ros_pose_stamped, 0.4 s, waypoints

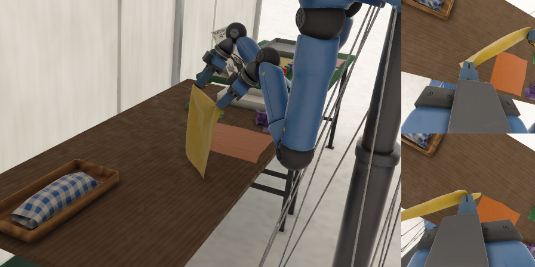R 531 -177 1104, 46 21 -86, 57 -81 11, 2. L 382 -5 1103, 61 -4 -79, 9 -99 12, 2. Base. Camera -92 1401 1632, 33 -86 -40, -92 -39 7
right_pose: {position: {x: 0.5310, y: -0.1772, z: 1.1043}, orientation: {x: -0.916, y: -0.304, z: -0.262, w: 0.026}}
right_gripper: {position: 0.0018}
left_pose: {position: {x: 0.3825, y: -0.0051, z: 1.1032}, orientation: {x: 0.945, y: 0.060, z: 0.320, w: 0.041}}
left_gripper: {position: 0.0019}
base: {forward: 0.0000, left: 0.0000, turn_left: 0.000}

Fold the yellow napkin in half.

right_pose: {position: {x: 0.5307, y: -0.1774, z: 1.1041}, orientation: {x: -0.916, y: -0.304, z: -0.262, w: 0.025}}
left_pose: {position: {x: 0.3824, y: -0.0051, z: 1.1033}, orientation: {x: 0.944, y: 0.060, z: 0.320, w: 0.041}}
left_gripper: {position: 0.0029}
